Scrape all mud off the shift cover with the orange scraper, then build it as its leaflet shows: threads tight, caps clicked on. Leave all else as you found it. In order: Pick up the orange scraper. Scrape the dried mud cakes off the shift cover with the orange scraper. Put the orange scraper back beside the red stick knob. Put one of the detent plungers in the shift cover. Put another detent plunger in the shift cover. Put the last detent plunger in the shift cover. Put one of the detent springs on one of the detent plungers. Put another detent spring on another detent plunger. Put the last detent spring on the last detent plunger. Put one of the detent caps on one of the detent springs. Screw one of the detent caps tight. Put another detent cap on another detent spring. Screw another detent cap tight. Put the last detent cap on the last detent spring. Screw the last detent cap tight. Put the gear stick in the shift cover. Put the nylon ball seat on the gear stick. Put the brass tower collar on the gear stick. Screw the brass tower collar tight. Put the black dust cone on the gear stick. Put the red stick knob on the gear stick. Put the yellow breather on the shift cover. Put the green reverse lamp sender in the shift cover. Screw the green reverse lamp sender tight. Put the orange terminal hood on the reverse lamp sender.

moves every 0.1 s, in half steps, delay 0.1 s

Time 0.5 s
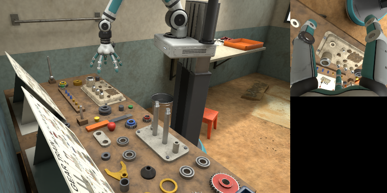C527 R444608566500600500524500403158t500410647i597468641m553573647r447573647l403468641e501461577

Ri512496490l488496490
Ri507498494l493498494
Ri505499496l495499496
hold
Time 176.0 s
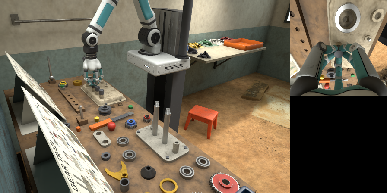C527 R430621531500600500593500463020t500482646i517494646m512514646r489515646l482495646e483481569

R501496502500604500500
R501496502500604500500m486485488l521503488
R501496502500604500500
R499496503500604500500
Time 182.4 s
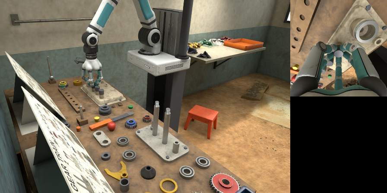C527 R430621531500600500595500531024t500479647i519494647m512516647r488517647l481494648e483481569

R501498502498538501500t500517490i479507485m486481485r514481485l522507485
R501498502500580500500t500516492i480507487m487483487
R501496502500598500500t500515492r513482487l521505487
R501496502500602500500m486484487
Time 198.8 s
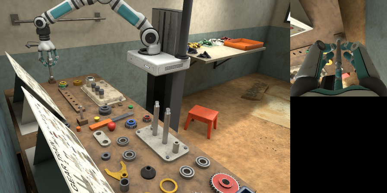C527 R350609574500600499557500582029t500478647i521493647m513518646r487518647l480493647e443505583

Rt500505500i495502500m497496500r503496500l506502500
Rt500505500i495502500m497496500r503496500l506502500
Rt500505500i495502500m497496500r503496500l506502500
Rt500505500i495502500m497496500r504495500l506502499
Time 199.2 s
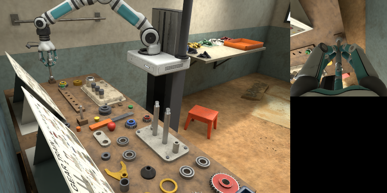C527 R351609574500600499557501582017t500484647i515495647m510513647r490514647l486496647e443505583

Rt500505500i499500500m497496500r504495500l502500499
R502496499t500501499i497501498m499498499r502498499l504501498
R502482499t500507495i488503493m494491493r506491493l512504493
R503460501t500513491i480506487m489485487r511485487l520506487
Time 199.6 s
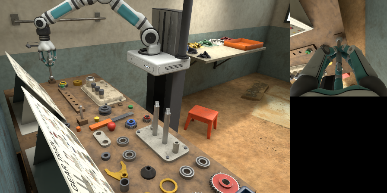C527 R351609573500600499557501582011t500487648i514496648m508511648r492511648l488496648e443505583

R525446493t500517490i476507484m486481484r514481484l524508483
R559446482t500516491r513482485
R585452470500502500500t500515491m487482486
R596458466l523507484
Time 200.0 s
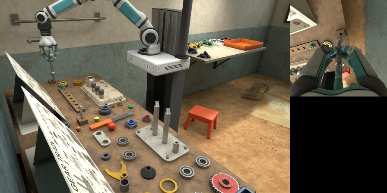C527 R356600572500600499557501582008t500488646i512496646m508510646r493510646l489497647e450498582

R601464467502502499500
R601468467
R603470466
R603470466
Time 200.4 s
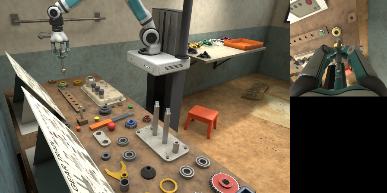C527 R378592564500600500558500582008t500488646i512497646m508510646r493510646l489497647e469485581

R603472466500502500500
R604476464
R602480464499502498500
R601484467
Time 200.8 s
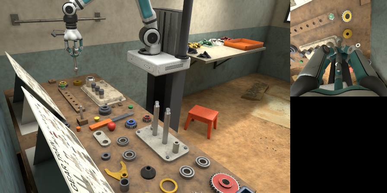C527 R401587556499600500559500581008t500488646i512497646m508510646r493510646l489497647e488477582

R584496473
R561508481
R533508491
R512502498
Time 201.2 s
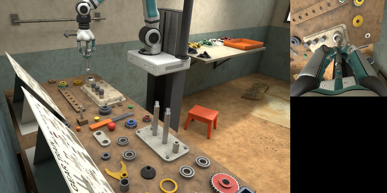C527 R419586550499600500559500581008t500488646i512497646m508510646r493510646l489497647e501474585

hold
hold
hold
hold
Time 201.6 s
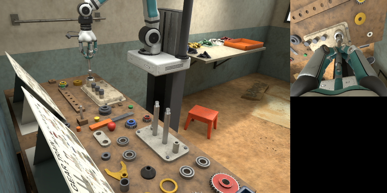C527 R421587549500600500559500581008t500488646i512497646m508510646r493510646l489497647e502474585

R499498503
hold
hold
R499506503t500515490r513482485l523506484
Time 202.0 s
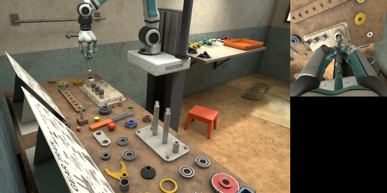C527 R421587549500600500559500581008t500488646i512497646m508510646r493510646l489497647e502474585

R499518503
R501524502
R501524502
R501524502
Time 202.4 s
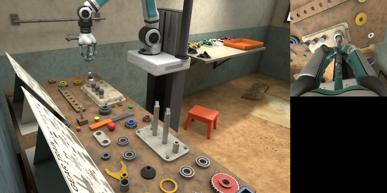C527 R420592549500600500559500581008t500488646i512497646m508510646r493510646l489497647e500475584

R501524504
R501524504
R501522502
R501520502
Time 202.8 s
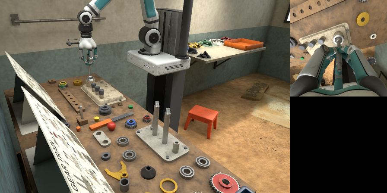C527 R420598549500600500559500581008t500489646i512497646m508510646r493510646l489497647e496475583

R501520502t500511493i483505489m490486489r510486489l518505489
R501512502t500504498i494502497m496495497r503495497l506502497
Rt500499500i501500500m500501500r500501500l499500500
hold
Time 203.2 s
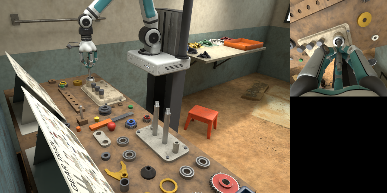C527 R420601549500600500559500581009t500488646i513496647m508511647r492510647l489497647e494476581

Rm501500500r500501500
Rt500500499i500500499m500500499r500500499l500500499
Rt500497499i502499499m502502499r498502499l498499499
Rt500492499i506497499m504506499r496506499l492497499
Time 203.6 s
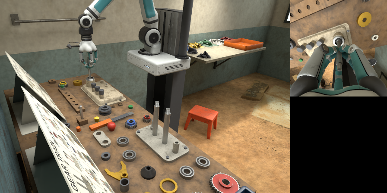C527 R420601549500600500559500581012t500486646i514496647m509512647r492512647l487496647e494476581

Rt500489501i510496500m506509500r494508500l488496500
Rt500492501i508497500m504506500l491497500
Ri504499501m502503501r497504501
R501490502l499499500
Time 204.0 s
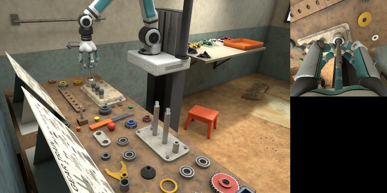C527 R420601549500600500559500581031t500476646i522493646m514519646r487519646l478493646e494476581

R501466502
R501444502
R501436502
R500434506500498500500t500497500i503499500m502502500r498502500l497499500
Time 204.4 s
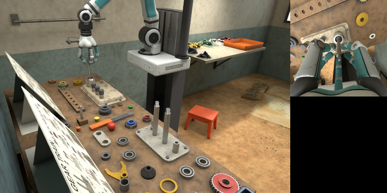C527 R420593549500600500559500581032t500476646i523493647m514519647r486520647l477492646e498475583

R499434515500488500500t500494500i506498500m504505500r496505500l494498500
R493452530500478500500t500493500i507497500m504506500r496506500l493498500
R486494551500470500500
R481532566500466500500i503499500
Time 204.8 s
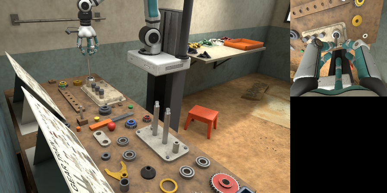C527 R419581554499600500549501587043t500470646i528491647m517524647r483524647l472491646e505474587

R481552568502464499500r499501500
R484558563502462499500
R484562558500462500500
R486562556500464500500
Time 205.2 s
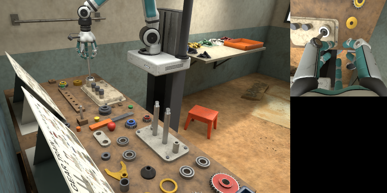C527 R415593568500600500523500597047t500468646i530490647m518525647r482526647l470490646e500474586

R486562556501464502500
R487564555501464502500
R487566553501464502500
R486566551501462502500
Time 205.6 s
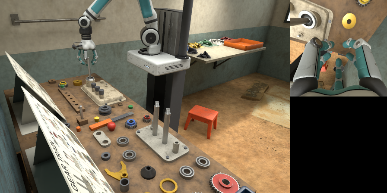C527 R413606579500600500498500600047t500468646i530490647m518525647r481526647l470490646e489476587

R486566551500462500500
R487566549500464500500
R487568549501464502500
R490564544503466501500
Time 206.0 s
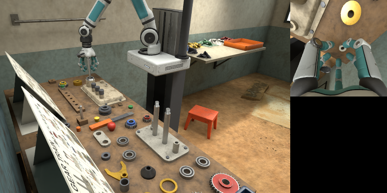C527 R409623591500600499467501594047t500468646i530490647m518526647r481526647l470490646e475481589

R493554534503470501500
R496540525501478502500
R498518513
hold
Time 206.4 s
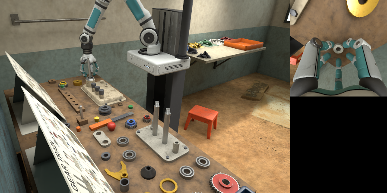C527 R407634598500600500449500586047t500468646i530490647m518526647r481526647l470490646e464487593

R502498499
R504498499500500500500
R504502499
R504510499
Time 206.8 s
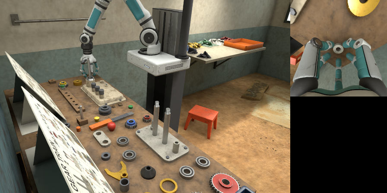C527 R407634598500600500449500586047t500468646i530490647m518526647r481526647l470490646e464487593

R503516497
R502518499
R502514499t500503500i497501500m498497500r502497500l502501500
Rt500506500i493502500m496494500r504495500l505502500
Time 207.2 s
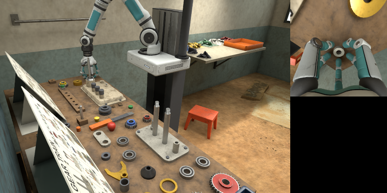C527 R407638598500600500449500586047t500468646i530490647m518525647r481526647l470490646e462489593

Rt500509500i490503500m494492500r506492500l509503500
Rt500510500i494502500m497495500l511503500
Rt500505500i494502500m497495500r503495500l505501500
Rt500504500m497496500r503496500l505502500
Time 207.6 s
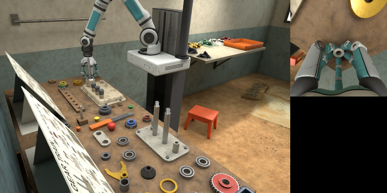C527 R407638597500600500449500586030t500478647i522493647m514519647r486519647l478493647e461489593

Rt500503498i493502497m496495497r504495497l504501498
Rt500507496i489504494m493491494r507490494l510503495
Rt500511493i484505490m490487490r510486490l514505491
Rt500510495m491488492
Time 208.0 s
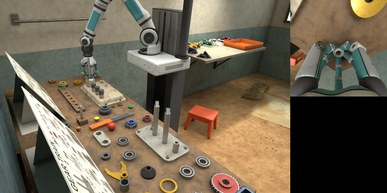C527 R408638597500600500449500586027t500479646i520493647m512517647r487517647l480493647e461489593

Rt500510495i485504492r510488492
R502482499500496500500l513505493
R504458492500488500500
R507438478500478500500
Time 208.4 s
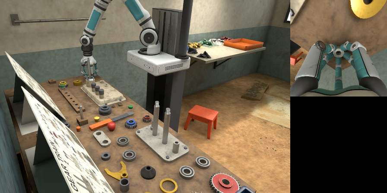C527 R408636597500600500447500585026t500479646i520493646m512517646r487517646l480493646e462488593

R512426466500470500500
R515420457500464500500
R515422452500464500500
R516424450500464500500
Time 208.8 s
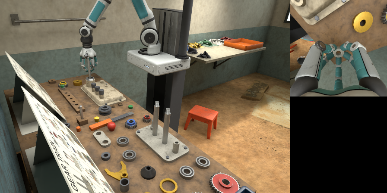C527 R410622590499600500431499572026t500479646i520493646m512517646r487517646l480493646e475481589

R516426450499464498500
R516426448499464498500
R515428446499464498500
R517430445499462498500
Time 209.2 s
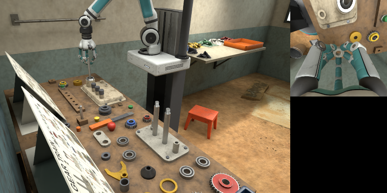C527 R413603577500600500412499547026t500479646i520493646m512517646r487517646l480493646e490476587

R516430443498462501500
R518432441498464501500
R518436441499464498500
R518442437499464498500
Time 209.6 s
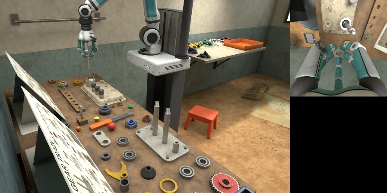C527 R417590566499600500403499524026t500479646i520493646m512517646r487517646l480493646e502474587

R519450432499466498500
R516482443499468498500
R512520462497474499500
R504524482498484501500
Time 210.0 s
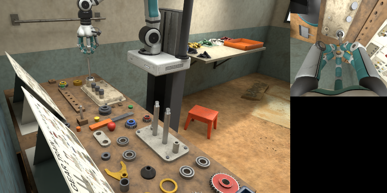C527 R421581551500600500400500494026t500479646i520493646m512517646r487517646l480493646e505474587

R501510496
hold
hold
R498506505
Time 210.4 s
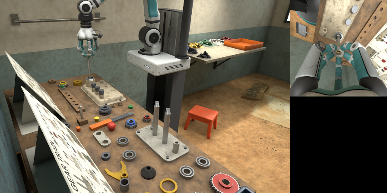C527 R421584549500600500401500490026t500479646i520493646m512517646r487517646l480493646e504474586

R494514508
R494522506
R499526503
R501528502
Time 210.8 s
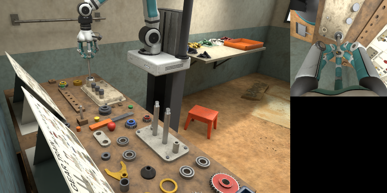C527 R420587550500600500401500490026t500479646i520493646m512517646r487517646l480493646e502474585

R501532502i485503492r509488492l512505494
R501546502
R503556501
R502560499
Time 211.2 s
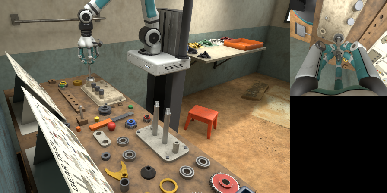C527 R421597550500600500401500490026t500479646i520493646m512517646r487517646l480493646e498475583

R500558500
R501552502
R501540502t500508496i489502494m494492495r507491494l509504495
R501522502t500503499i496501499m498497499r502497499l503501499
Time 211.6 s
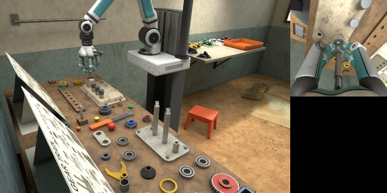C527 R421609549500600500401500490026t500479646i520493646m512517646r487517646l480493646e490477580

Rt500499500i501500500m500501500r500501500l499500500
hold
Rt500499500m500500499r500500499l499500500
Rt500499500i500499500m500500499r500500499
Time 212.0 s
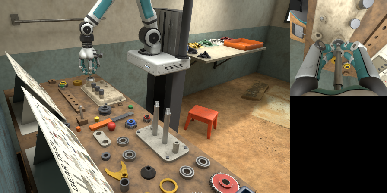C527 R420611549500600500401500490029t500477646i522493647m513518647r486519647l478493646e488477579

Rt500497500i502499500m502502500r498502500l497499500
Rt500492500i508497500m505507500r495506500l493498500
Rt500491500i510497499m506508500r494508500l491497500
Rt500494500i507498500m504506500r496506500l493498500
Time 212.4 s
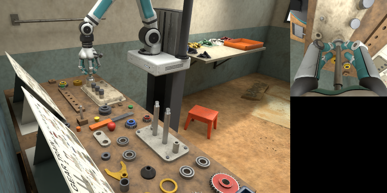C527 R420611549500600500401500490038t500472646i525491647m516522646r484522646l475492646e488477579

hold
R501490502
R501466502
R501444504
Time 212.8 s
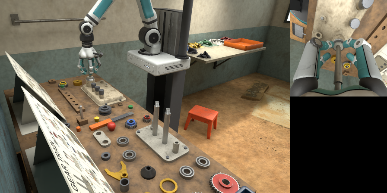C527 R420609549500600500401500490048t500468646i530490647m519526646r481526646l469490646e488477579

R501436504
R501434502
R500434500
R500436500t500497500i503499500m502502500r499502500l497499500
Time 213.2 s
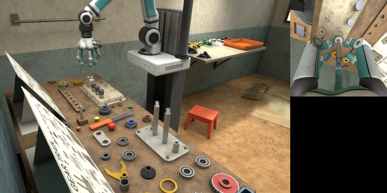C527 R421595550499600500401499490048t500468646i531490647m519526646r481526646l469490646e497475583

R496438499499494498500t500493500i506498500m504505500r496505500l494498500
R487446498499484498500t500490500i509497500m506508500r495507500l491497500
R468462500500472500500t500491500i509497500m506508500r494508500l491497500
R453484506500464500500
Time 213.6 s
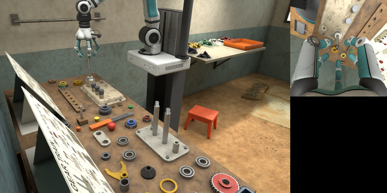C527 R419584549500600499401500484059t500462646i535488647m522530646r478530646l464488646e502474585

R448508516500462500500
R450526522500462500500
R456536526500462500500i501500500
R462540526501462502500
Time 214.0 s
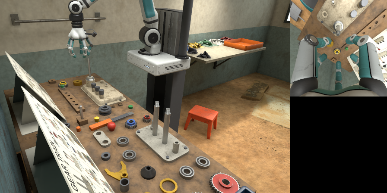C527 R409585552501600499410500457071t500456646i541486647m526535646r474536646l458486646e494476583

R467542526501460502500
R471544525501460502500
R473548526500462500500
R475548526500462500500
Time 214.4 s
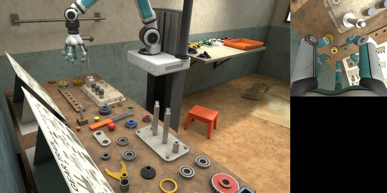C527 R400596558501600500429500429072t500456646i542486647m526535646r474536646l458486646e484478581

R479550524501462502500
R483552525501460502500
R485552524500460500500
R487552524498462501500
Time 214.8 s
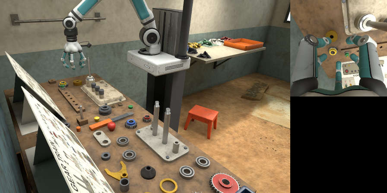C527 R395608563501600500454500411072t500456646i542486647m526535646r474536646l458486646e474482581

R493554522498462501500
R497556522501462502500
R499556522501460502500
R500556519500460500500
